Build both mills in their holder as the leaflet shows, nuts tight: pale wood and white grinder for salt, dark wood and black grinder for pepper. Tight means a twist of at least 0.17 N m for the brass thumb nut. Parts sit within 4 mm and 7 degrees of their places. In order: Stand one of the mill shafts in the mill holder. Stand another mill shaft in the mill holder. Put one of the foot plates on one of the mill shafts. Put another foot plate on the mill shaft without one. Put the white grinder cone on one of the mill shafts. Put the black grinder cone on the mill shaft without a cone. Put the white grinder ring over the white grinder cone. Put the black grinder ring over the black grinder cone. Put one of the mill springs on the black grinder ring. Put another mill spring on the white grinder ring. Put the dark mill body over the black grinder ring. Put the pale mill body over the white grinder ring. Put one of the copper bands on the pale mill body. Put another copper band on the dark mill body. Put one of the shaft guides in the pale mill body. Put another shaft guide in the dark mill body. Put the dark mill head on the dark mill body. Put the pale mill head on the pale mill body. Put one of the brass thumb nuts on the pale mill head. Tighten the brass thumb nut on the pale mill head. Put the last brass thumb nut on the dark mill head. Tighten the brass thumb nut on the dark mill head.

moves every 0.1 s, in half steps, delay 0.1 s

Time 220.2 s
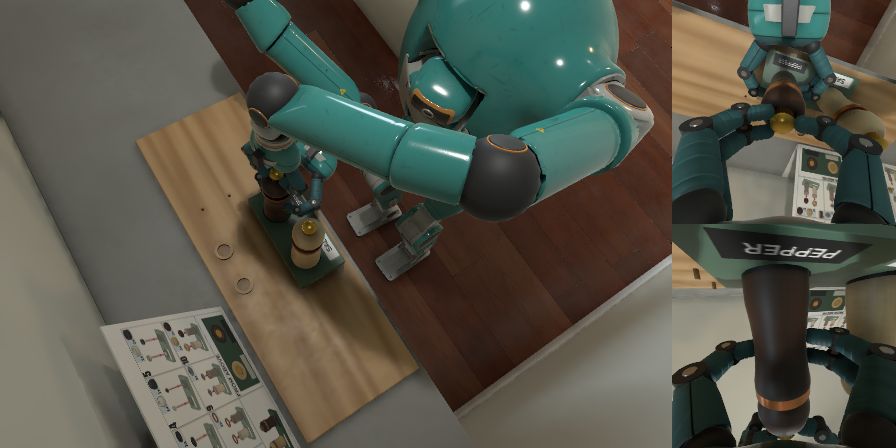C570 R491730342435527429573500432043t500467631i512527630m488527630e476673417 L493707343500600500571500430018t500519630i512483631m488484631e554626308

L500502500500536500500t500498499i500502499m500501499
L500502500500558500500t500493497i500504498m500503498
L500500500500582500500t500492496i500505498
L500500500500600500500m500503498
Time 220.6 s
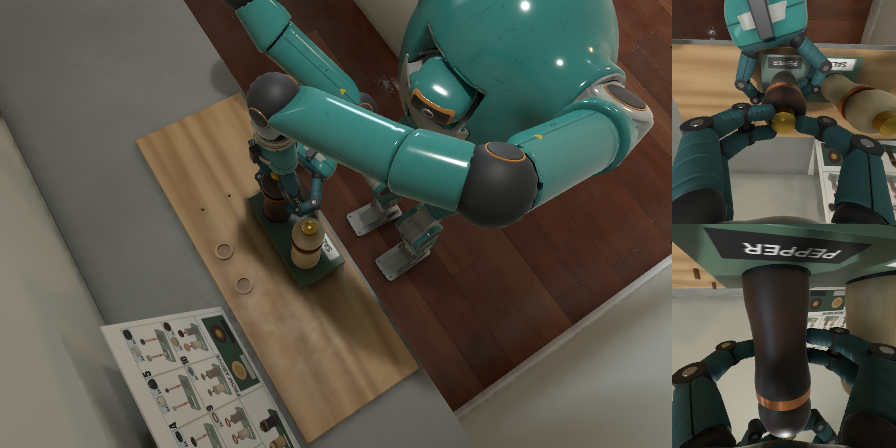C570 R491730342435527429573500432043t500467631i512527630m488527630e476673417 L492708343500600500545500411017t500518630i512483631m488486631e554628307

Ri500494499m500492497 L502500499499608498500t500493496i500507497m500505497
L500500500499610498500t500492496i500508497m500506497
L500500500500610500500t500491496
L500500500500610500500t500491495i500509496m500507497
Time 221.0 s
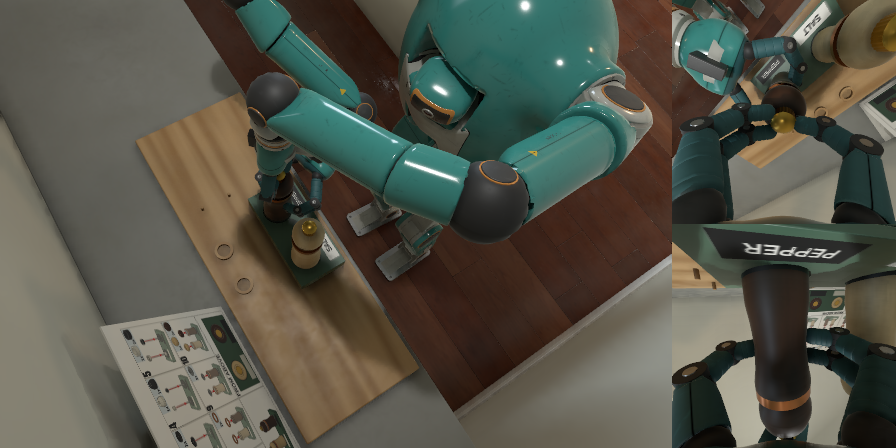C570 R491730342435527429573500432043t500467631i512527630m488527630e476674417 L492708343500600500466500406016t500518629i512483631m488486630e553633304

L499500498500610500500e498514494
L499500498500610500500
L500500500500610500500
L499500498498610501500
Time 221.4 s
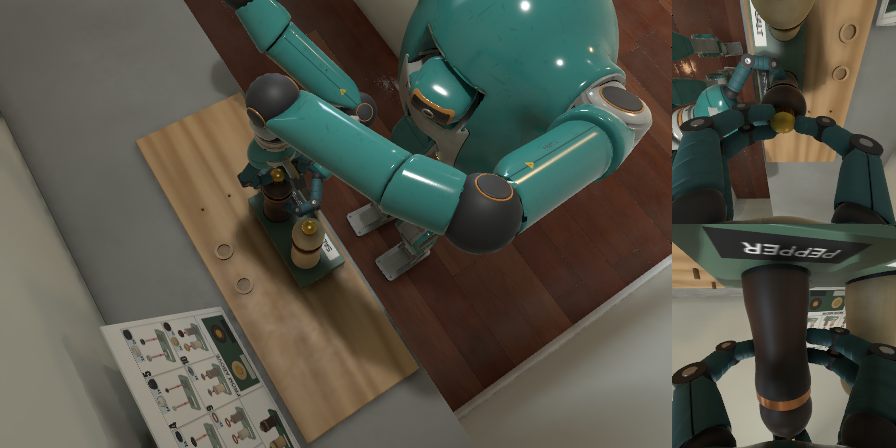C570 R491730342435527429573500432043t500467631i512527630m488527630e476673417 L493708343501600500404501472016t500518629i512483631m488486631e553638302

L499500498498610501500
L500500500500612500500
L500500500500612500500
L499500498500610500500e501508497
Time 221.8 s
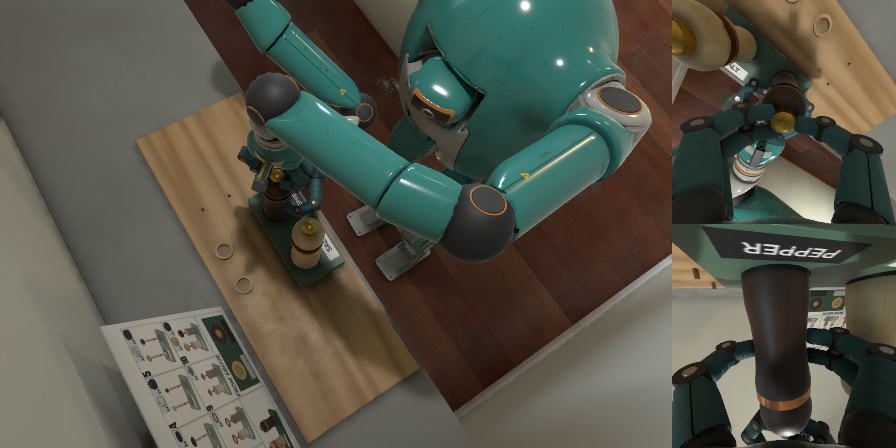C570 R491730342434527429573500432043t500467631i512527630m488527630e476673417 L493708343501600500410501543016t500518629i512483631m488486631e552641301

L497502499501610502500
L498502501501610502500
L500500500500612500500
L500500500500610500500
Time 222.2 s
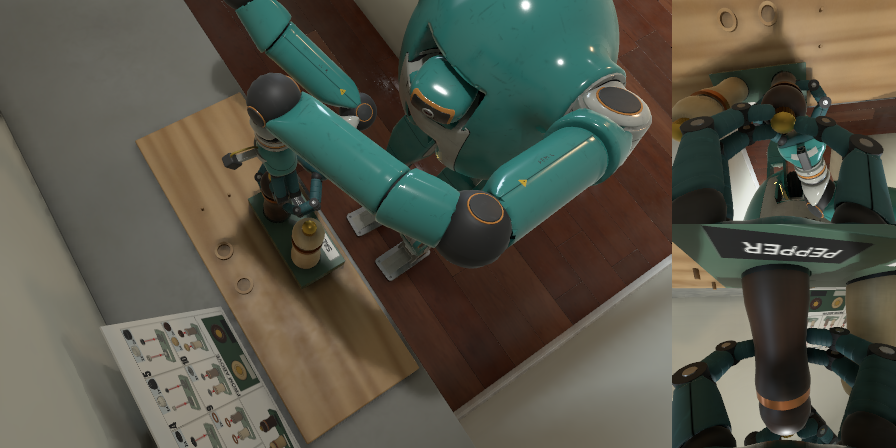C570 R490730342434527429573500432043t500467631i512527630m488527630e476673417 L492708343500600499470501596016t500518629i512483631m488486631e552644300

L498502501502610499500
L500502500502610499500
L498502501500612500500e499508498
L498502501500610500500
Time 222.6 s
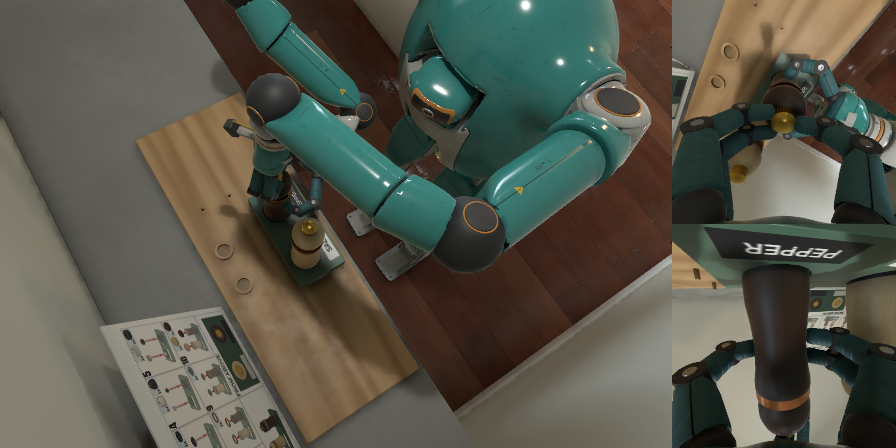C570 R490730342434527429573500432043t500467631i512527630m488527630e476673417 L492708343500600499560501580016t500518629i512483631m488486631e552647299

L499500503502610499500
L501502502502610499500
L500502500500610500500
L500502500500610500500
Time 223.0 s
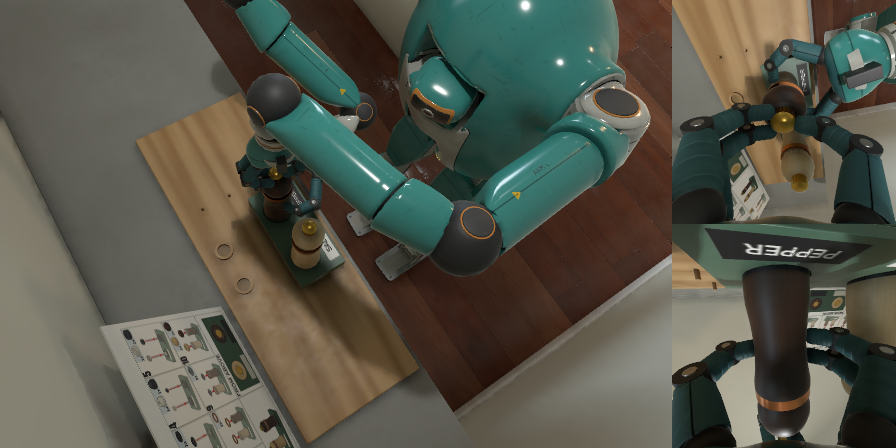C570 R490730342434527429573500432043t500467631i512527630m488527630e476673417 L492708343499600500599501510016t500518629i512483631m488486631e552650298

L501502502499610498500
L501502502499604498500e498502501
L500502500499566498500
hold
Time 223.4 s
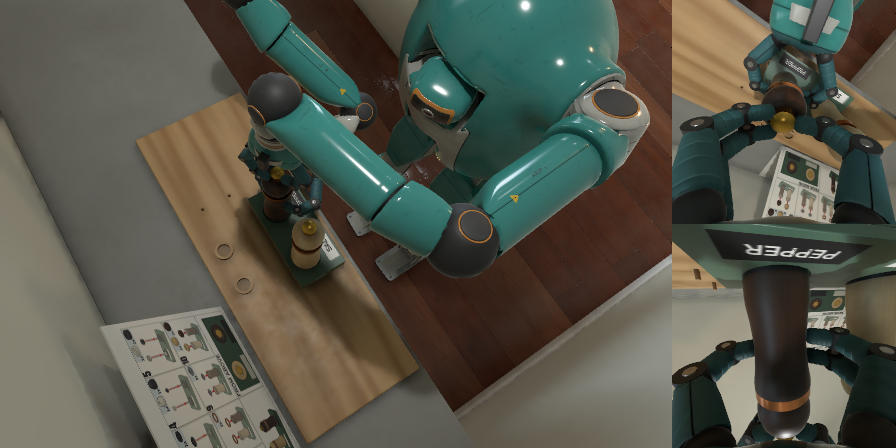C570 R491730342435527429573500432043t500467631i512527630m488527630e476674417 L492708343500600499583500444016t500518629i512483631m488486630e551651298

hold
hold
L500502500502496499500t500495498i500505498m500504498
L500502500502490499500t500499500i500501500m500501500
L500502500499472498500t500502500i500498500m500499500
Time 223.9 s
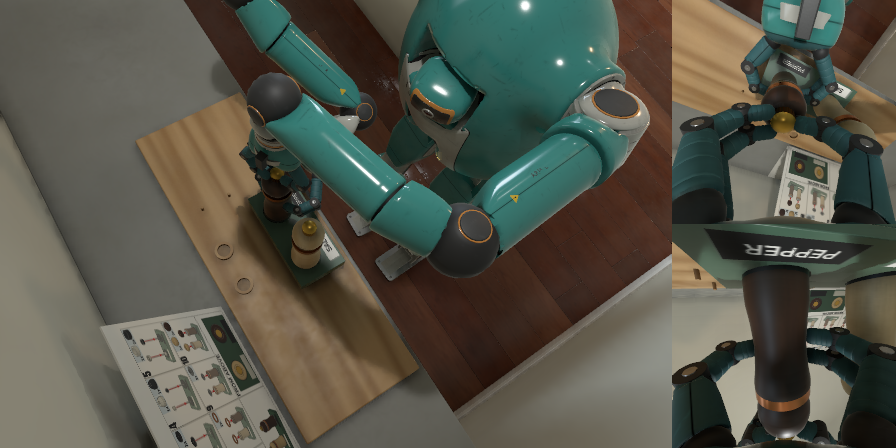C570 R491730342435527429573500432043t500467631i512527630m488527630e476674417 L492708343500600500583500444016t500518629i512483631m488486630e551651298

L500502500499450498500t500503500i500497500m500497500
L500500500500424500500i500497500m500497500
L499498498500406500500
L499500498500398500500
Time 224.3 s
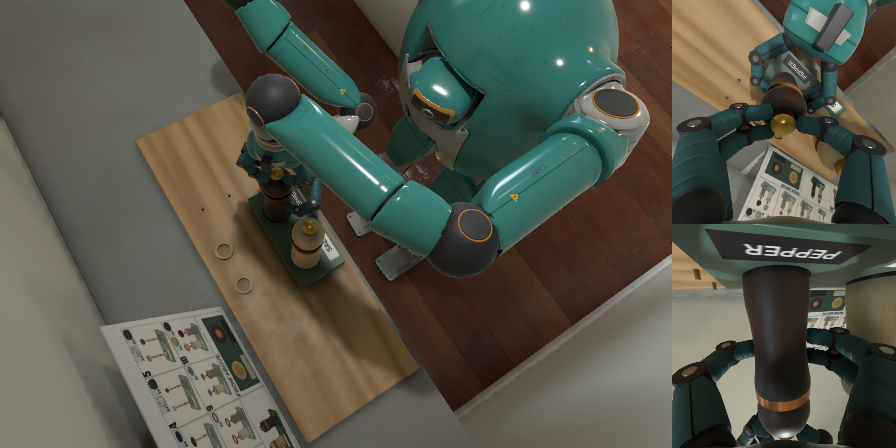C570 R491730342435527429573500432043t500467631i512527630m488527630e476674417 L492708343500600500597500476021t500521630i512481631m488483631e551651298

L498500501500396500500m500498500
R500502500 L500500500500396500500m500498500
L499500498500396500500
L499500498500396500500e502484503
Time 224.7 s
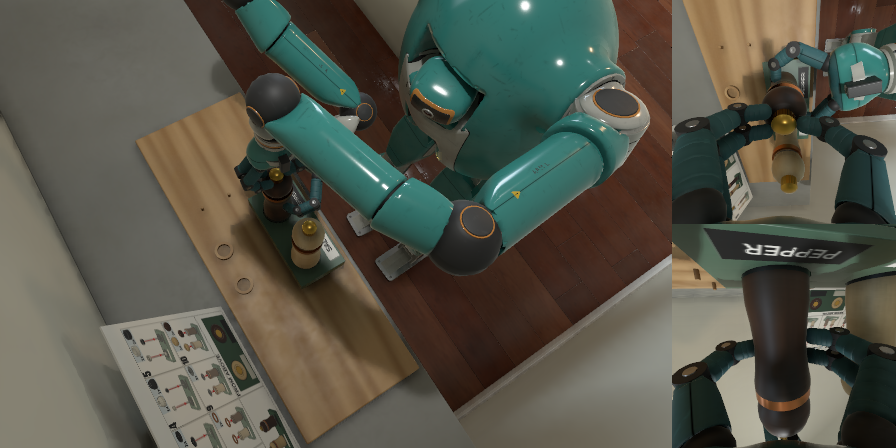C570 R490730342435527429573500432043t500467631i512527630m488527630e476674417 L492708343500600500586500551023t500521630i512480631m488481631e552649299

L500500500500396500500
L500500500500396500500
L499502498500396500500
L499500498500396500500
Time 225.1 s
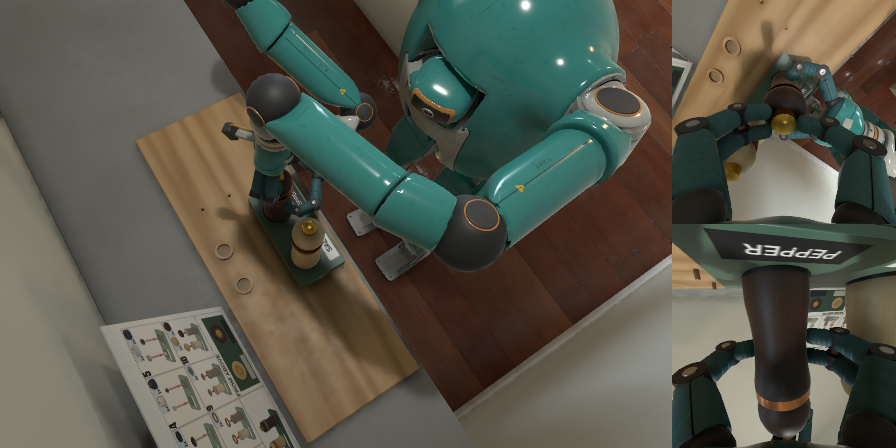C570 R491730342435527429573500432043t500467631i512527630m488527630e476673417 L492708343500600500514500599024t500521630i512480631m488481631e552646299

L502500499500396500500
L502500499500394500500
L500500500500396500500e501482504
L500500500500396500500
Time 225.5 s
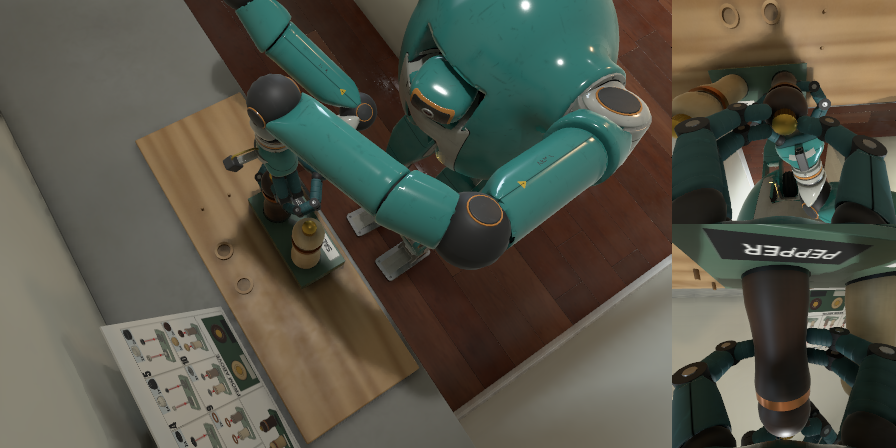C570 R491730342435527429573500432043t500467631i512527630m488527630e476673417 L492708343500600500440500580024t500521630i512480631m488481631e552643300

L500500500500396500500
L500500500500396500500
L500500500500396500500
L500500500500396500500
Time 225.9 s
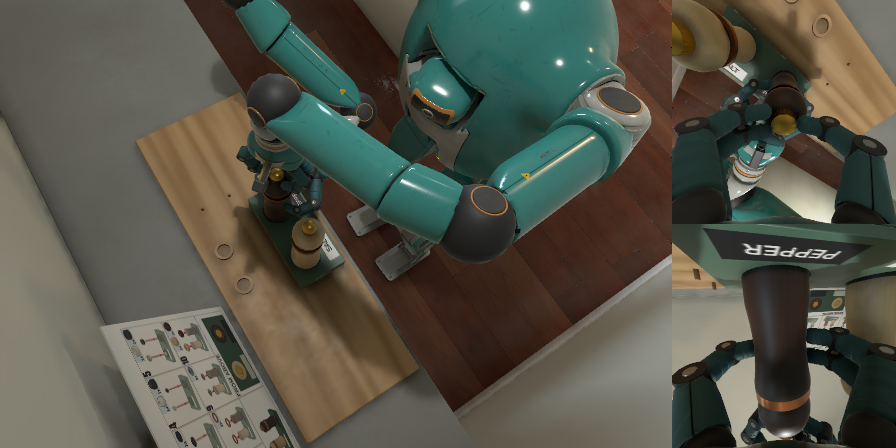C570 R491730342435527429573500432043t500467631i512527630m488527630e476674417 L492708343500600500401500514024t500521630i512480631m488481631e553640301

L500500500500396500500
L500500500500396500500e503480508
L500500500500394500500
L501500502500396500500
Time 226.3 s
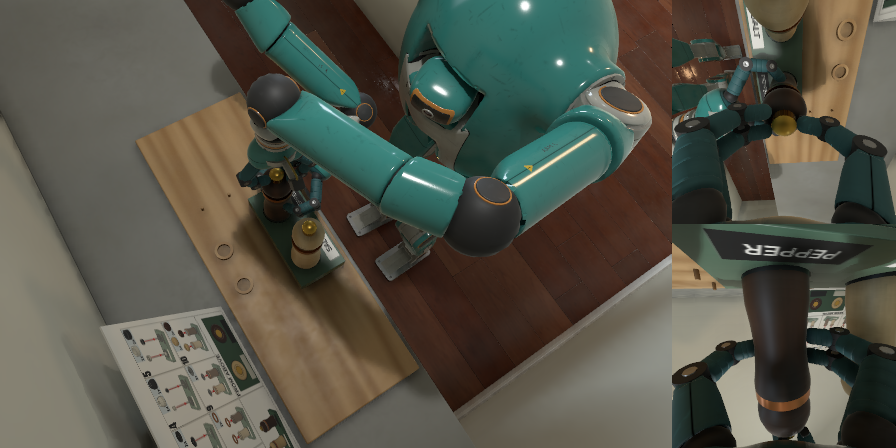C570 R491730342435527429573500432043t500467631i512527630m488527630e476674417 L492708343500600499420500440024t500521630i512480631m488481631e553636302

L500502500500396500500
L500500500500396500500
L500500500500396500500
L498500501501396502500e502478513
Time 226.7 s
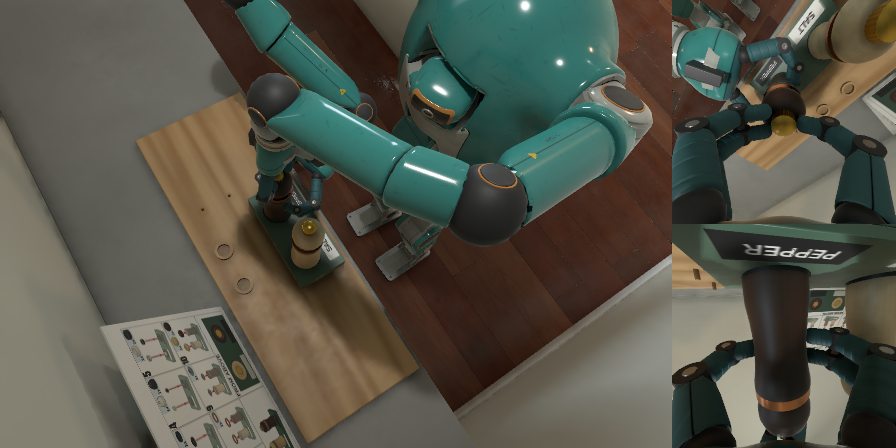C570 R491730342435527429573500432043t500467631i512527630m488527630e476674417 L493708343500600499477499403024t500521630i512480631m488481631e553633304

L498500501501396502500
L500498500500396500500
L500500500500404500500
L497500499500440500500
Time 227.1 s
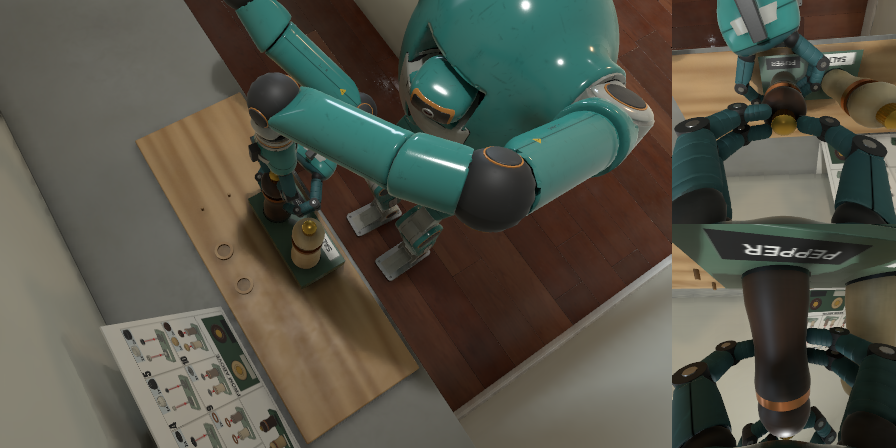C570 R491730342435527429573500432043t500467631i512527630m488527630e476673417 L493708343500600500553500415024t500521630i512480631m488481631e554629307

L500502500500478500500
hold
hold
L500498500500502500500t500495500i500504500m500504500
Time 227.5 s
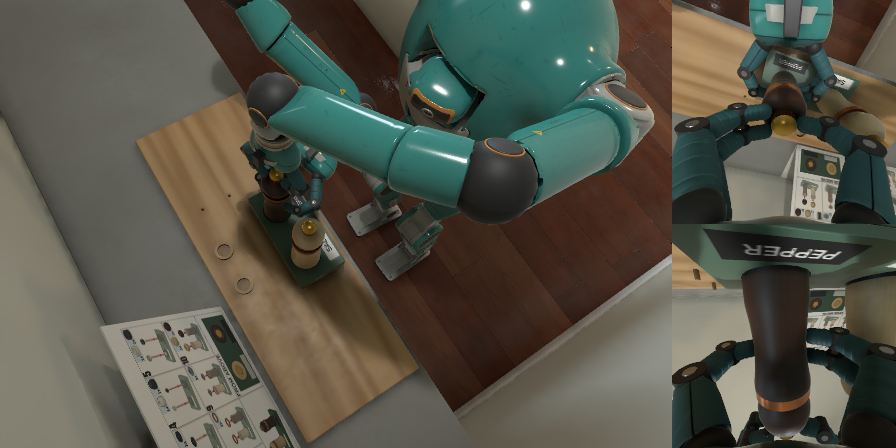C570 R491730342435527429573500432043t500467631i512527630m488527630e476673417 L492708343500600499574499432024t500521630i512480631m488481631e554627308

L500498500500504500500t500494500i500505500m500505500
L500498500500510500500i500505500m500505500
L498500501500518500500t500501500i500505500m500501500
L498500501500536500500t500499498i500502499m500502499
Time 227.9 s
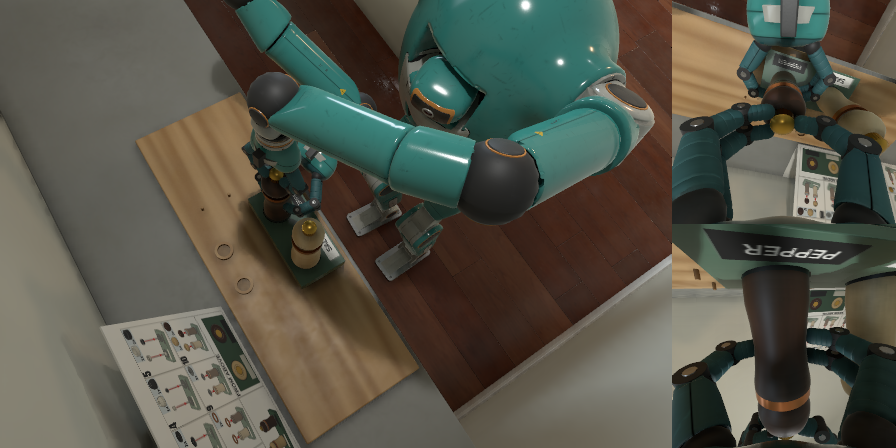C570 R491730342435527429573500432043t500467631i512527630m488527630e476673417 L493708343500600499571499430017t500518630i512483631m488483631e554627307

L500500500502556499500t500494496i500504497m500505497
L500502500502578499500t500490494i500505496m500507496
L500500500500594500500i500506497m500508496
L500500500500602500500t500490495m500509496e499514491
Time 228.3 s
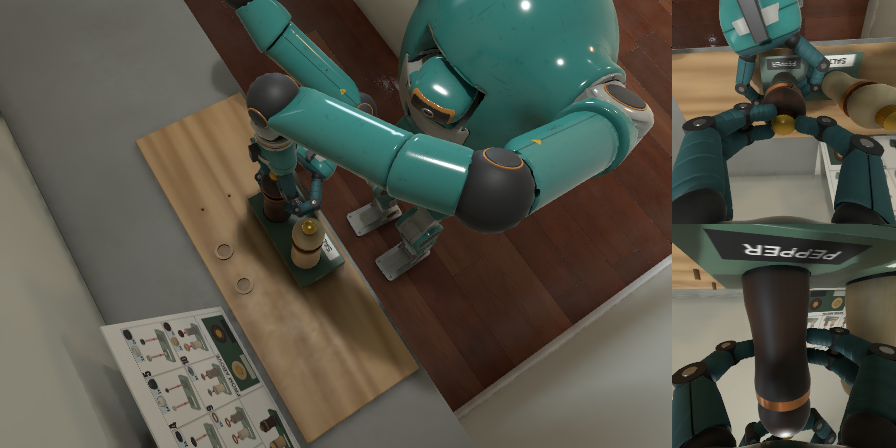C570 R491730342435527429573500432043t500467631i512527630m488527630e476673417 L492708343500600500528500404016t500518629i512485630m488484631e554631305

L499500498500604500500i500507497
L499500498500604500500
L502500499498604501500
L500500500498602501500
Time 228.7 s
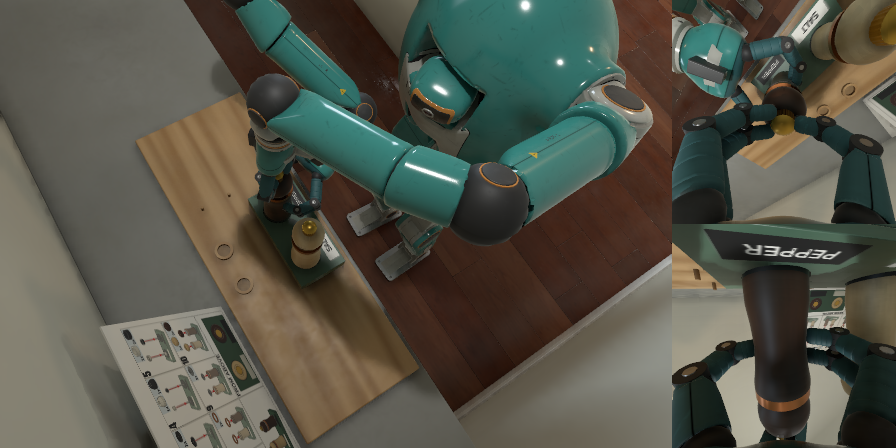C570 R491730342435527429573500432043t500467631i512527630m488527630e476673417 L492708343500600501461501408016t500518629i512485631m488484631e553634303

L500500500497602499500
L500500500499604498500
L500500500500604500500
L499502498500602500500e499510496
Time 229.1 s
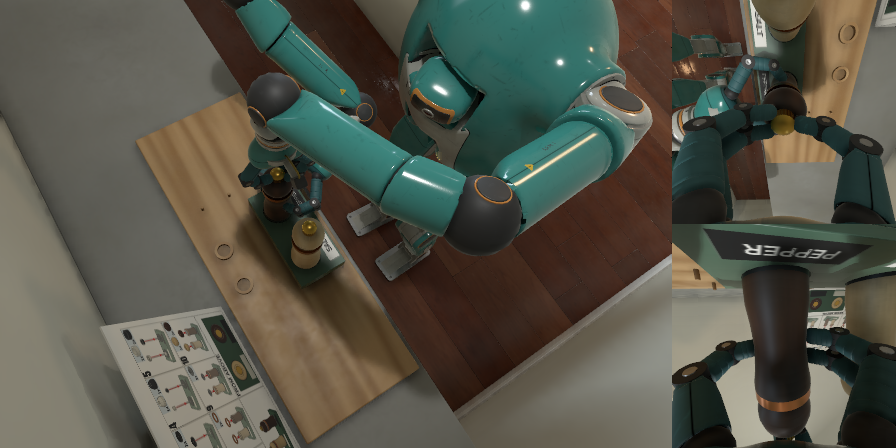C570 R491730342435527429573500432043t500467631i512527630m488527630e476673417 L493708343501600500408501461016t500518629i512485631m488484631e553638302

L499502498500602500500
L498500501500604500500
L498502501500604500500
L500502500501604502500
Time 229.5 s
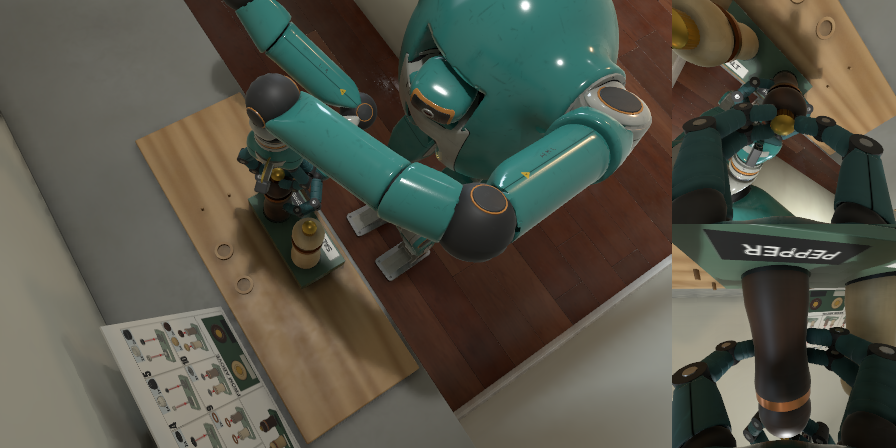C570 R491730342435527429573500432043t500467631i512527630m488527630e476674417 L492708343501600500407501537016t500518630i512485631m488484631e552641301

L500502500501604502500
L500502500500602500500
L498502501500604500500e499508498
L498502501500604500500
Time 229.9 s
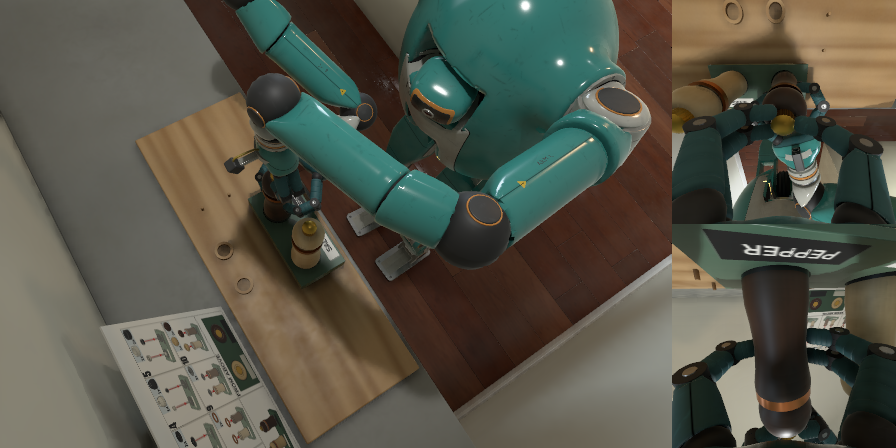C570 R491730342435527429573500432043t500467631i512527630m488527630e476674417 L492708343501600500460501592016t500518630i512485630m488484631e552645300

L500502500500602500500
L500502500502604499500
L500502500502604499500
L500502500500604500500
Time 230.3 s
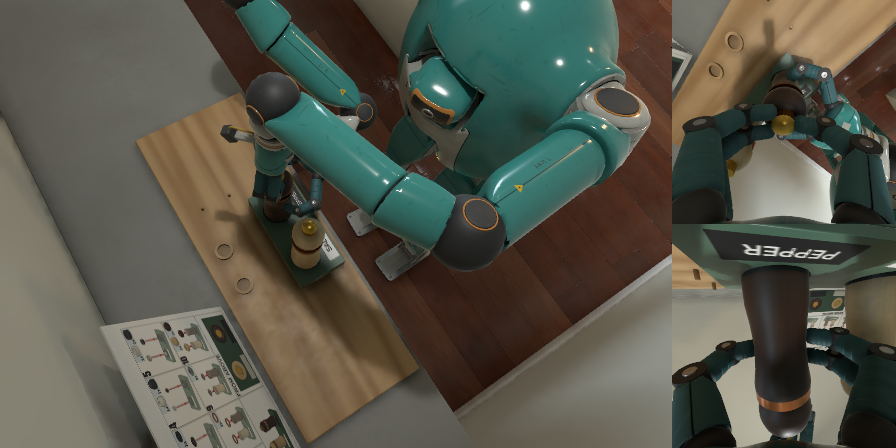C570 R491730342435527429573500432043t500467631i512527630m488527630e476674417 L492708343501600499545500589016t500518630i512485630m488484631e552648299

L500502500500602500500
L500502500502602499500e502506499
L500502500502602499500
L500502500502604499500
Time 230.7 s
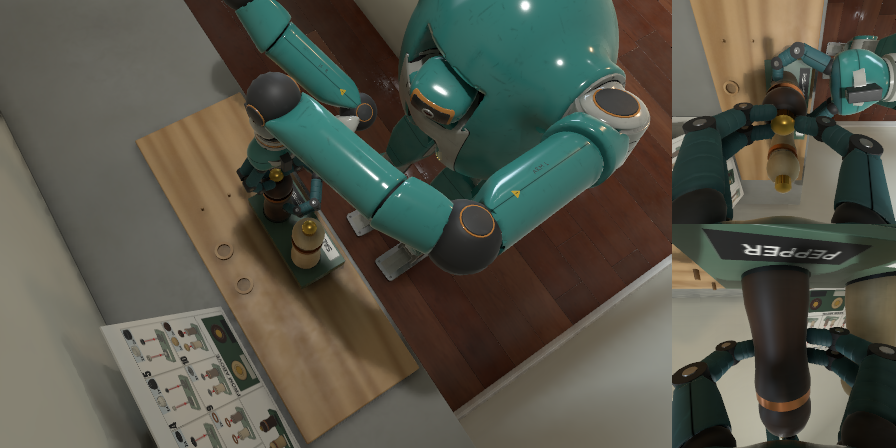C570 R491730342435527429573500432043t500467631i512527630m488527630e476673417 L492708343500600499591500541016t500518630i512485630m488484631e552649299

L501502502502600499500
L500502500500580500500m500510495
L500502500500556500500
L500502500499548498500
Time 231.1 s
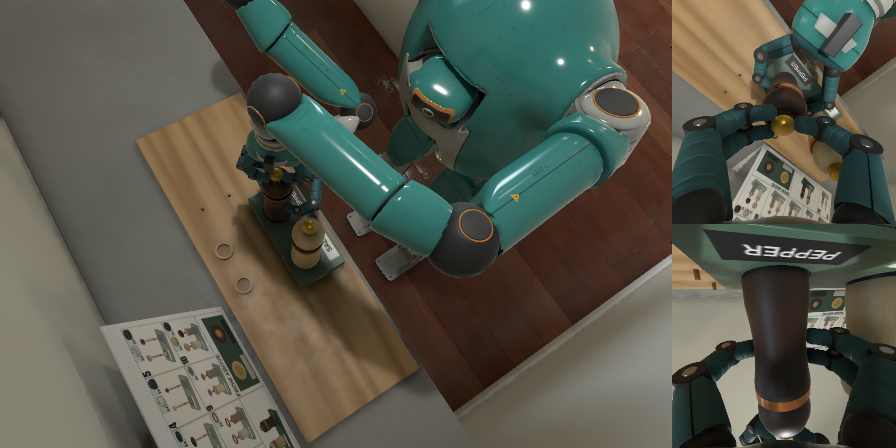C570 R491730342435527429573500432043t500467631i512527630m488527630e476673417 L492708343500600500596500472016t500518630i512485630m488484631e552651299

L500502500499546498500e496520501
L500502500500534500500e494544499
L502502499502516499500
hold
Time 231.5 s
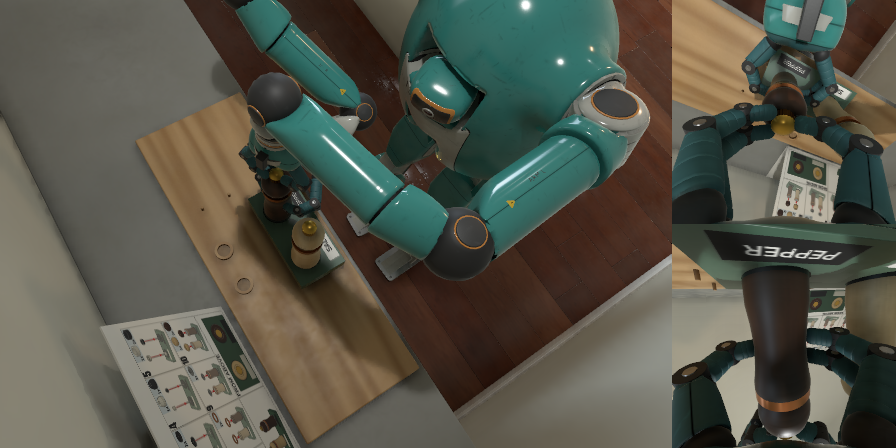C570 R491730342435527429573500432043t500467631i512527630m488527630e476673417 L492708343500600500582500443016t500518630i512485630m488484631e551656298

L500502500499500498500
hold
L500502500499498498500t500495498i500503499m500505498
L500502500499494498500t500499500i500501500m500501500
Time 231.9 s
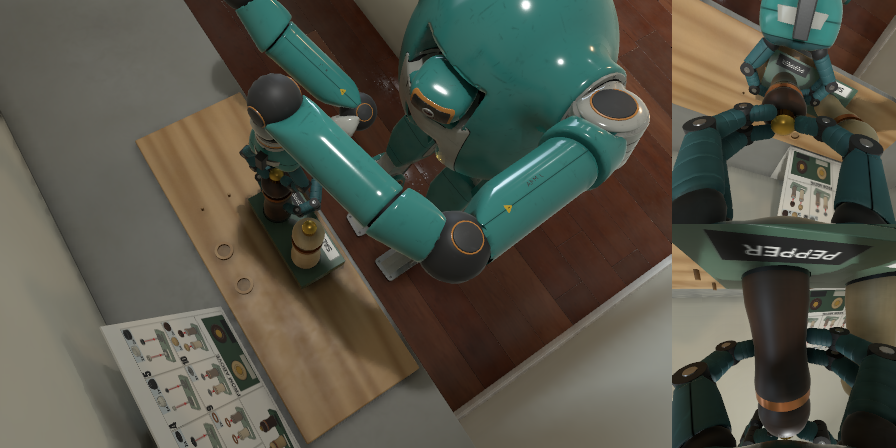C570 R491730342435527429573500432043t500467631i512527630m488527630e476673417 L492708343500600500581500441016t500518630i512485630m488484631e551657298

L500502500500482500500t500502500i500498500m500499500
L500502500500462500500t500503500i500497500m500497500
L499502498500438500500i500496500m500497500
L497500499500414500500
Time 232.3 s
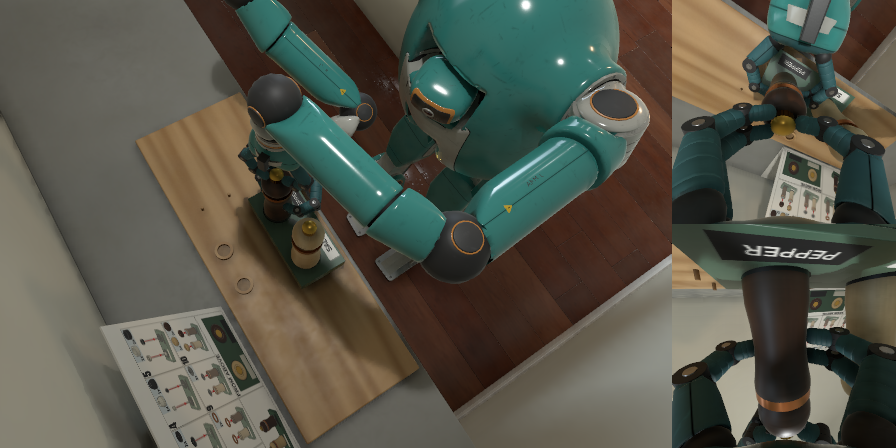C570 R491730342435527429573500432043t500467631i512527630m488527630e476673417 L493708343500600500589500454019t500520630i512484631m488482631e551657298

L500498500500400500500t500501500i500499500
L500500500500396500500
L499500498500396500500i500499500
L499500498500396500500
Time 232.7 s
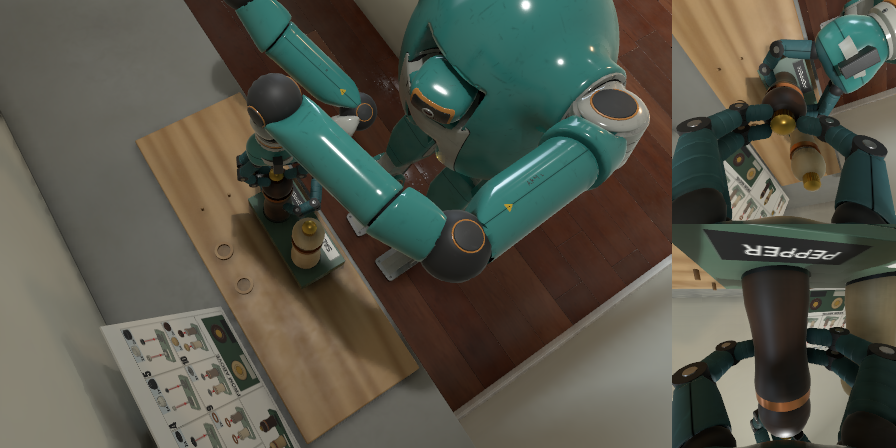C570 R491730342435527429573500432043t500467631i512527630m488527630e476673417 L492708343500600500597500523023t500521630i512481631m488480631e551656298

L500500500500396500500t500499500
L500500500500396500500
L499500498500396500500
L499500498500394500500
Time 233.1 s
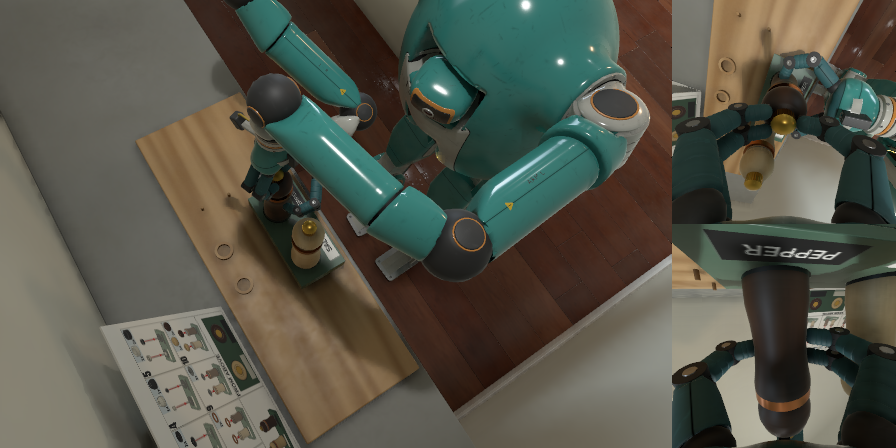C570 R491730342435527429573500432043t500467631i512527630m488527630e476673417 L492708343500600500553500585023t500521630i512480631m488480631e551655298

L500500500500396500500
L500500500500394500500
L500500500500394500500
L500500500500394500500
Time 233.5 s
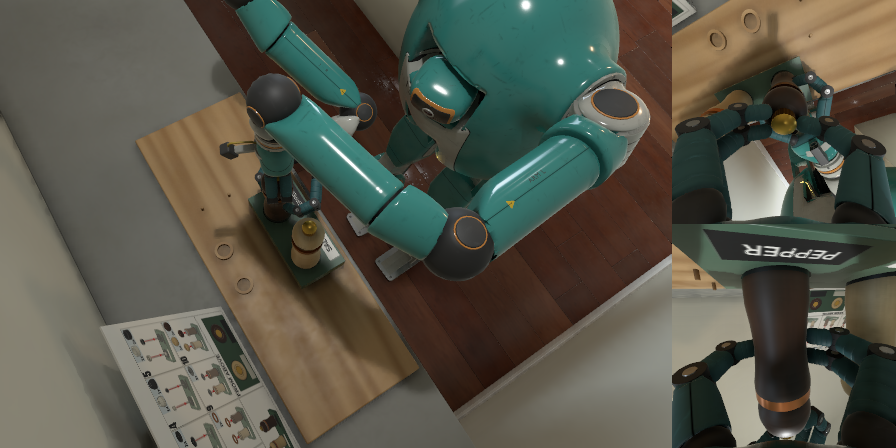C570 R491730342435527429573500432043t500467631i512527630m488527630e476673417 L492708343500600500477500597023t500521630i512480631m488480631e551654298

L502500499500396500500
L502500499500396500500
L499500498500396500500
L500502500500394500500
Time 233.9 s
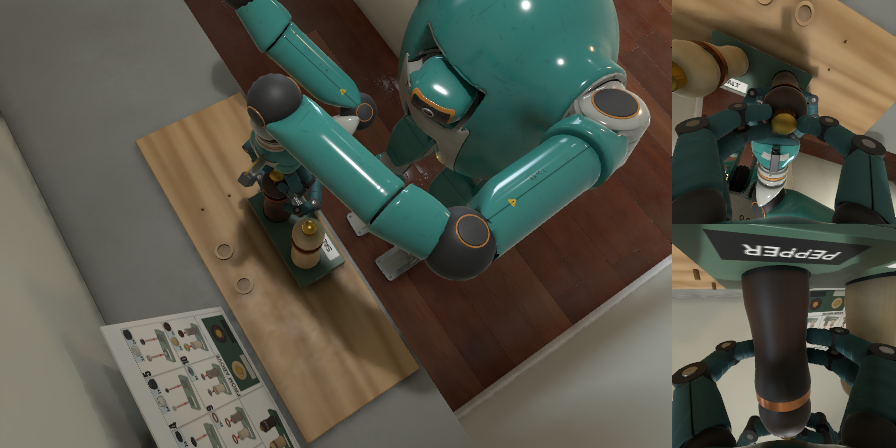C570 R491730342435527429573500432043t500467631i512527630m488527630e476673417 L493708343500600500415500552023t500521630i512480631m488480631e551653298

L500502500500394500500t500500499
L500500500500396500500
L500500500500396500500
L500500500500396500500
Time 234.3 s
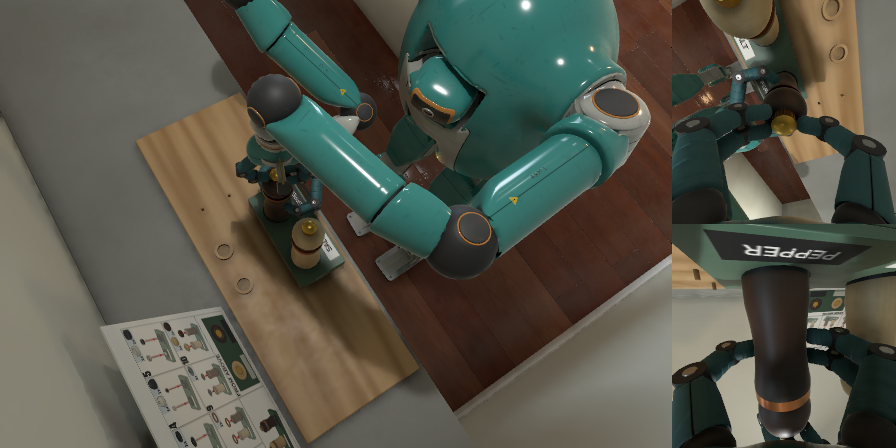C570 R491730342435527429573500432043t500467631i512527630m488527630e476673417 L493708343500600500403500476023t500521629i512480631m488480631e552652298

L501500502500396500500
L501500502500396500500
L498500501500396500500
L498500501500396500500
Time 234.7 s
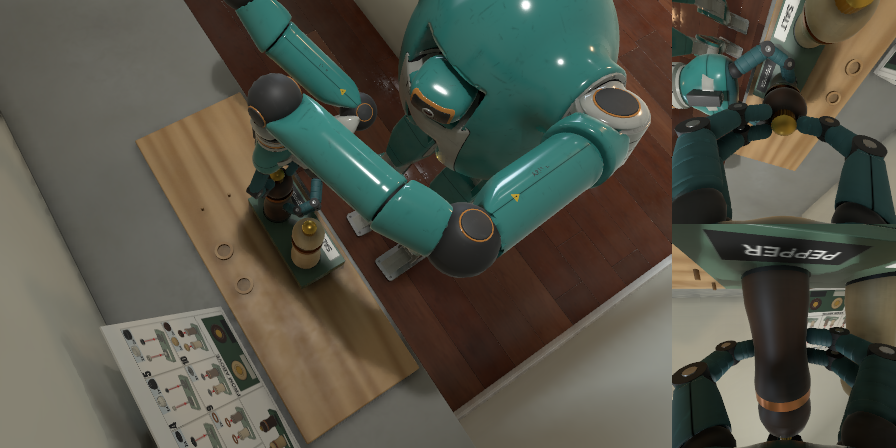C570 R491730342435527429573500432043t500467631i512527630m488527630e476673417 L493708343500600499449500414023t500521629i512480631m488480631e552650299

L500500500500394500500
L500500500500394500500
L500500500500416500500
L500500500500450500500
